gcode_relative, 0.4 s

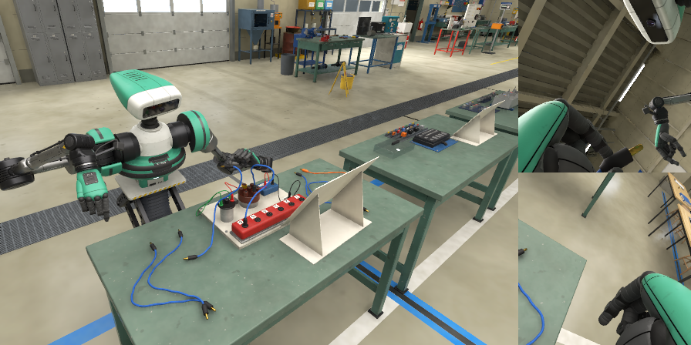R 466 -324 320, 1 1 -100, 99 -14 1, 16, tips 15 25 124, 16 68 125, 6 44 74, -10 40 66, -21 39 60. L 376 200 287, 26 -95 -15, 20 20 -96, 4, tips 18 -33 124, 16 -59 125, 6 -45 63, -10 -43 56, -22 -42 50. Base. Camera 1362 -486 917, -67 57 -48, 63 77 4

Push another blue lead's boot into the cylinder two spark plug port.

T1 G91 G1 X0.0 Y0.0 Z0.0 A0.0 B0.0 C0.0 S15.1
T2 G91 G1 X-2.5 Y8.3 Z-5.0 A3.9 B-3.8 C1.7 S0.0
T2 M100 (thumb) -1.7 0.4 -0.1
